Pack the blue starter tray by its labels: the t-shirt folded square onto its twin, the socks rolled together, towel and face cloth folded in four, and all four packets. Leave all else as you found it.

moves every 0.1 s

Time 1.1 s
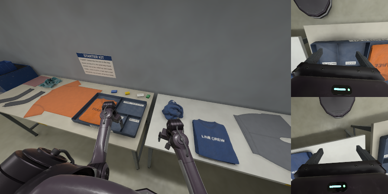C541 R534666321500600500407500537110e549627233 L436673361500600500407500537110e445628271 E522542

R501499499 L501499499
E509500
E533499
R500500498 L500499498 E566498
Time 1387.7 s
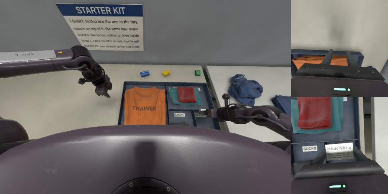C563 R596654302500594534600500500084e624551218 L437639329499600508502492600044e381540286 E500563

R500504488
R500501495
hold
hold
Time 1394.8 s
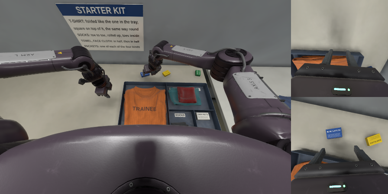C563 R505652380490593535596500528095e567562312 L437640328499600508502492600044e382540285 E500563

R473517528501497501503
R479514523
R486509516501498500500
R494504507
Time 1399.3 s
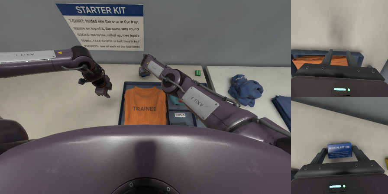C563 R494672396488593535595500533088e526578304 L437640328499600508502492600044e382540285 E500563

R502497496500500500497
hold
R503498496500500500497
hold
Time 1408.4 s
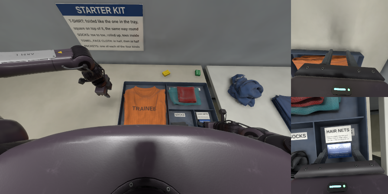C563 R597669288500593537600500500074e626542228 L437639329499600508502492600044e381540286 E500563

R499503503
R499502503
R499500503
R499499502
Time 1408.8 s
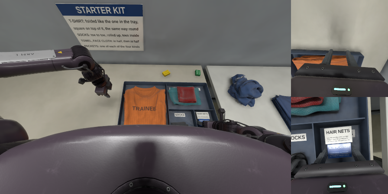C563 R596670290500593537600500500074e627543230 L437639329499600508502492600044e381540286 E500563

hold
hold
R500500499500500500513
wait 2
R499499499
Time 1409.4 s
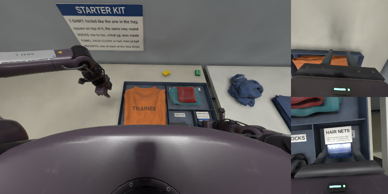C563 R597670290500593537600500500082e627544230 L437639329499600508502492600044e381540286 E500563

hold
hold
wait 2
R500489496
R500477493
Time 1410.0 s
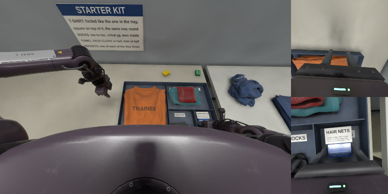C563 R596670290500593537600500500087e626542228 L437639329499600508502492600044e381540286 E500563

R499468493e491484469
R498464497
R494466506500497500500
R491471517499495500500
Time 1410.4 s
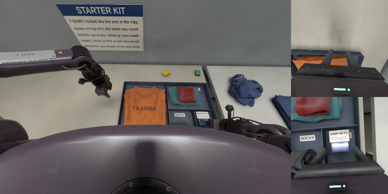C563 R596654290499593537600500501087e623535217 L437639329499600508502492600044e381540287 E500563

R486476531498494500500
R483480540498494500500
R482487541498494500500
R482493538499495499500
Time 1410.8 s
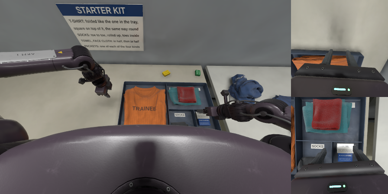C563 R590646303496594535600500509087e626541226 L437639329499600508502492600044e381540286 E500563

R481497537499495499500
R481499536499494500500
R481499536499494500500
R481499537500494500500
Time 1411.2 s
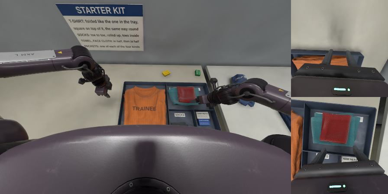C563 R581645321494594532598500519087e628550244 L437639329499600508502492600044e381540286 E500563

R480499537500495500500
R480499537499495499500e491513546
R480499538499494499500
R480499538500494500500
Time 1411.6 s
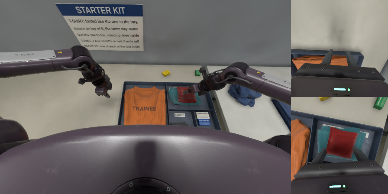C563 R572645338492595530596500527087e624555263 L437639329499600508502492600044e381540286 E500563

R479499537499494500500
R480499537499495499500
R480499537500495500500
R480499537500494500500
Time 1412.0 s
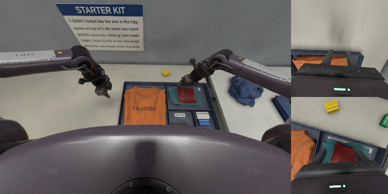C563 R563645355489595528594500535087e616559279 L437639328499600508502492600044e381540285 E500563

R481499535499494500500
R481499535500495499500
R481503535500495499500
R481507534500494500500
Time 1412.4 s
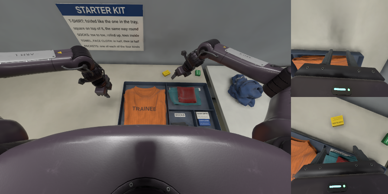C563 R555646371488596526590500543087e604561293 L437639328499600508502492600044e381540285 E500563

R482512533500494500500
R482515533500495500500
R482518533500495499500
R483519531500495499500
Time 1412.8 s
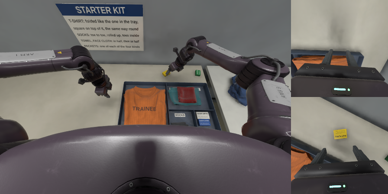C563 R547653386486596524586500551087e587564305 L437639328499600508502492600044e381540285 E500563

R486516525500496500500
R490511517500497500500
R496505508
hold
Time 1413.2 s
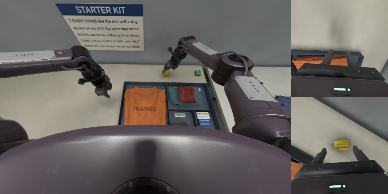C563 R542658395485596522583501555087e571566310 L437639328499600508502492600044e382540285 E500563

R502499497501500500500
hold
hold
hold
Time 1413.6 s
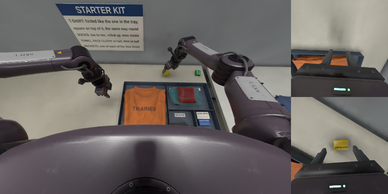C563 R542658395485596523583500555087e571567310 L437639328499600508502492600044e381540285 E500563

hold
hold
R501499497
hold
R501499497
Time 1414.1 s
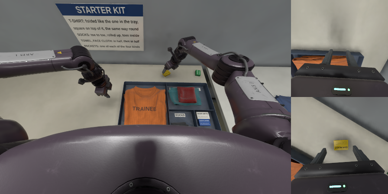C563 R542659395485596523583500555087e572567310 L437639328499600508502492600044e381540285 E500563

hold
hold
R501502498
R501507499500501500497
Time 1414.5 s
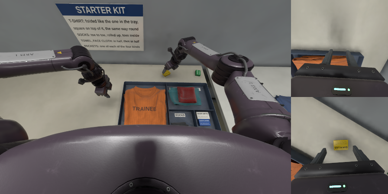C563 R542660395485596523584500555087e571567310 L437639328499600508502492600044e381540285 E500563

R500512501
R499516502500502500500
R500519501
R500518501500502500497e455513500
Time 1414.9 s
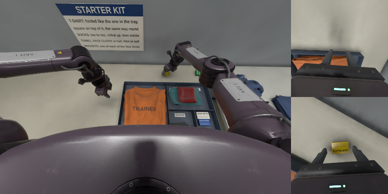C563 R542667396485596523585501553084e561571311 L437639328499600508502492600044e381540285 E500563

R500512501501502500500e462512498
R500505500e477510497
hold
R502499496
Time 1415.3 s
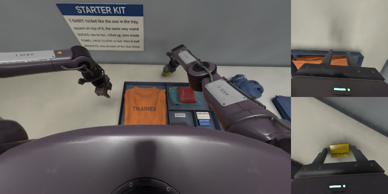C563 R542671398485596524586500552081e550575310 L437639328499600508502492600044e382540285 E500563

hold
hold
hold
hold
R501498495500500500497
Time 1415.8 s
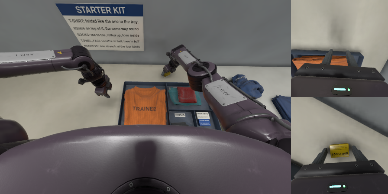C563 R542671398485596524586500551081e550575310 L437639328499600508502492600044e382540285 E500563

R501498495500500500496
hold
hold
hold
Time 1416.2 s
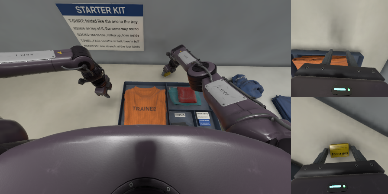C563 R542671398486596524586500552077e550575310 L437639328499600508502492600044e381540285 E500563

R501497496500500500497
hold
R501498495500500500497
hold
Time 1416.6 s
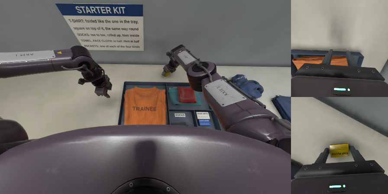C563 R542671398486596523586500552071e550575310 L437639328499600508502492600044e382540285 E500563

R501498496501500500497
hold
R501498495500500500497
hold
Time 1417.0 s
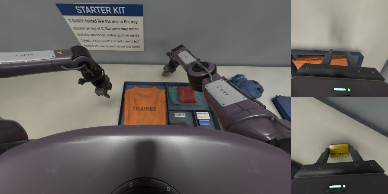C563 R542671398486596523586500552065e550575310 L437639328499600508502492600044e381540285 E500563

R500497495500500500497
hold
R501498496500500500497
hold
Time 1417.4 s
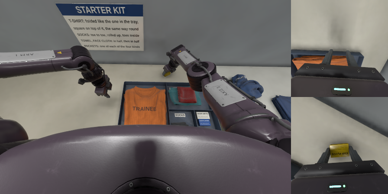C563 R542671398486596523586500552060e550575310 L437639328499600508502492600044e382540285 E500563

R500498495500500500497
hold
hold
R501498496
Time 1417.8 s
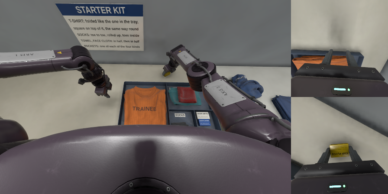C563 R542671398486596523586500551059e550575310 L437639328499600508502492600044e382540285 E500563

hold
hold
hold
hold
R502489494e519489504
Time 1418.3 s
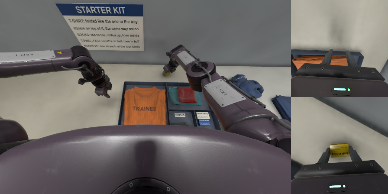C563 R542671398486596523586500551059e550575310 L437639328499600508502492600044e382540285 E500563

R502477492e539481505
R504465491
R506463486500501500500
R507467478500503501500
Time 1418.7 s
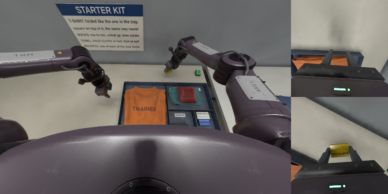C563 R544659395487596524586499550059e572565310 L437639328499600508502492600044e381540285 E500563

R507473469500505501500
R510478461500506500500
R513482455499505500500
R514487453499505501500
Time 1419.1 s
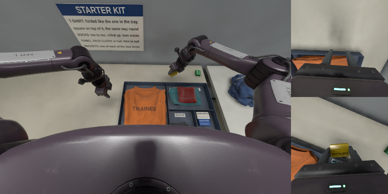C563 R549648380489596525590499543059e594561301 L437639328499600508502492600044e381540285 E500563

R514492453500506501500
R515497455499506500500
R515499457499505500500
R516500459499505500500
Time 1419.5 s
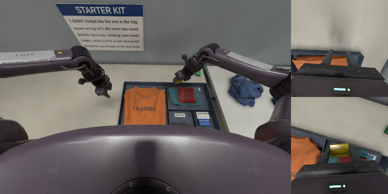C563 R556646359491596526594500534059e609560288 L437639328499600508502492600044e381540285 E500563

R517501459500506500500
R518500459500506500500
R519499458499505501500
R519500458499505501500
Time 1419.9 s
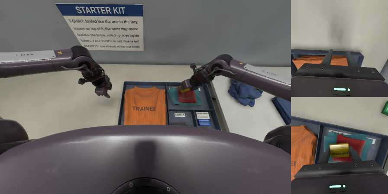C563 R565646341493596527597500526059e619558274 L437639328499600508502492600044e381540285 E500563

R519500459500506500500
R519500459500506500500
R519499459500505500500
R519500459500505500500
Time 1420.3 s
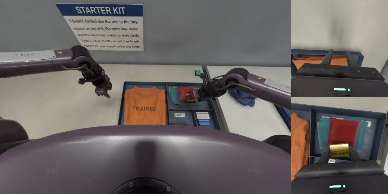C563 R573646324495596528599500517059e626554257 L437639328499600508502492600044e381540286 E500563

R518500459500506500500
R517499459500506500500
R517500459499505500500
R516503459499504500500e499485460
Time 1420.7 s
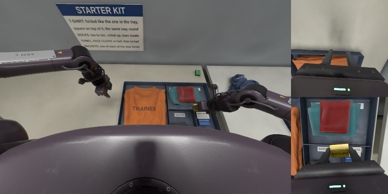C563 R581647306497596527600500509059e628547239 L437639329499600508502492600044e381540286 E500563

R515505460500504500500
R514508460500504500500
R514512458500503500500
R514513459500503500500
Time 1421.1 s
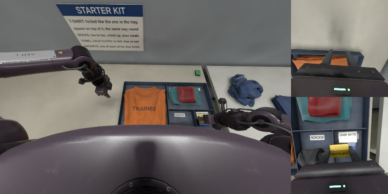C563 R588651289499596528600500503059e625539222 L437640329499600508502492600044e381540286 E500563

R513514461500503500500
R511512468500502500500e492489483
R508509476500502500500
R504504488
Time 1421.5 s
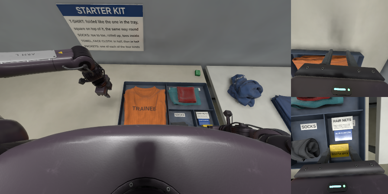C563 R592656277500596527600500500059e621533214 L437640329499600508502492600044e381540286 E500563

hold
R499499499
hold
hold
hold
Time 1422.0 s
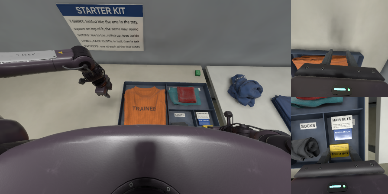C563 R592656277500596527600500500059e621533213 L437640329499600508502492600044e381540286 E500563

R499500499
R498500500
hold
hold
hold
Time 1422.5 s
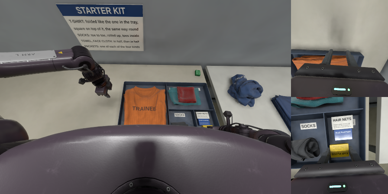C563 R592656277500596527600500500059e621533214 L437640329499600508502492600044e381540286 E500563

R500504499
R500508500
R500512501
R500515501
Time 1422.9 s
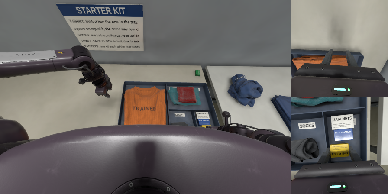C563 R592659277500596527600501500059e623535217 L437640329499600508502492600044e381540286 E500563

R499514501
R500510501
hold
hold
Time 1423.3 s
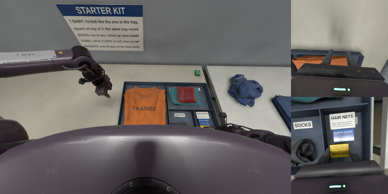C563 R592664278500596527600500500059e624538221 L437640329499600508502492600044e381540286 E500563

hold
hold
R499500499
R499502499
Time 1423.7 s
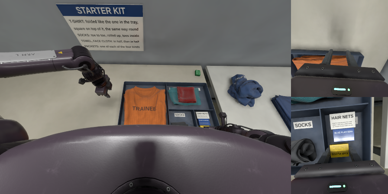C563 R592664278500596527600500500059e624538221 L437640329499600508502492600044e381540286 E500563

R499504499
R499504500
R499505500
R500505499
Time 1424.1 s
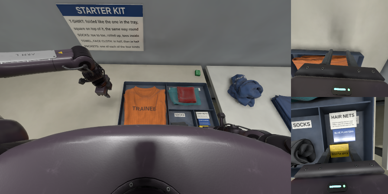C563 R592666278500596527600501500059e625539223 L437640329499600508502492600044e381540286 E500563

R500505499
R499505500
R498504501
R498503502
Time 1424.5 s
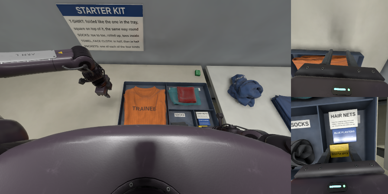C563 R592669279500596527600501500059e626541226 L437640329499600508502492600044e381540286 E500563

R498503502
hold
hold
hold
R499499499500500499508
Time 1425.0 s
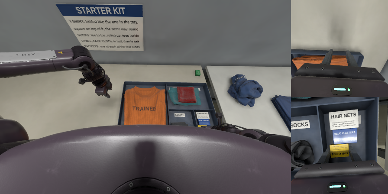C563 R591670279500596527600500500059e626542227 L437640329499600508502492600044e381540286 E500563

hold
hold
hold
hold
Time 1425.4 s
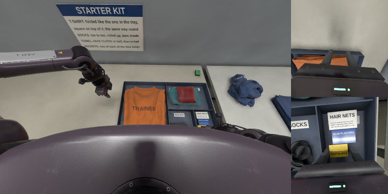C563 R591670279500596527600500500066e626542227 L437640329499600508502492600044e381540286 E500563

hold
hold
hold
hold
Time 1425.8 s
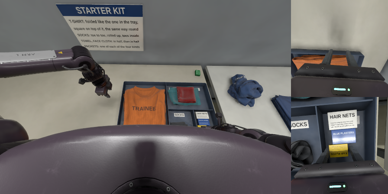C563 R591670279500596527600500500066e626542227 L437640329499600508502492600044e381540286 E500563

R498489497
R498478495e493489477
R498469495
R500465498501500500500
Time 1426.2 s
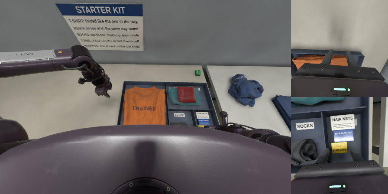C563 R591661278500596527600500500067e623537219 L437639329499600508502492600044e381540286 E500563

R502468508501501500500
R505473521501501500500
R508477535502501500500
R509481543502501500500e508515514
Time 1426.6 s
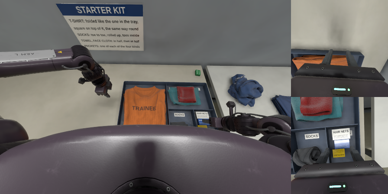C563 R593648287501596530600500499067e622534215 L437639329499600508502492600044e381540286 E500563

R509488544502502500500e511519522
R509493542502502500500e511518528
R508496541502502500500
R507498540
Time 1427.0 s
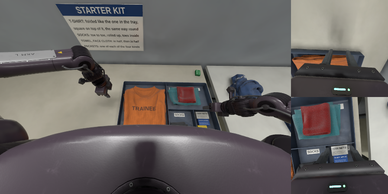C563 R597645308501595532600500496067e626542225 L437639329499600508502492600044e381540286 E500563

R506499540501502500500
R506500540502503499500
R507500540502502499500
R507499540502502500500
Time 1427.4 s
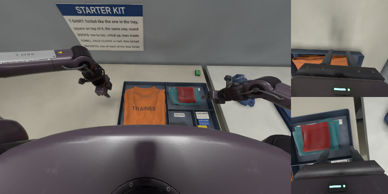C563 R601645326503594534600500492067e628548239 L437639329499600508502492600044e381540286 E500563

R507499540502502500500
R506498541502502499497
R506499541501502499496
R506499542502503500500
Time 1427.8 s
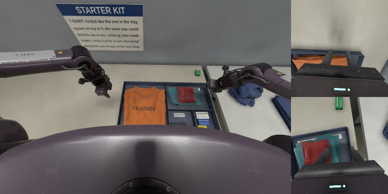C563 R604646345504593536599500489067e626553253 L437639329499600508502492600044e381540286 E500563

R506499541e492508534
R506498540502502499500e490506534
R506498540502502499500
R506499538502503500500
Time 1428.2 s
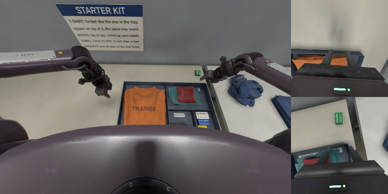C563 R606646363505593538599500486063e622556267 L437640328499600508502492600044e381540285 E500563

R506500538
R505503538501502499500
R505509537501502499500
R505514536501502499500
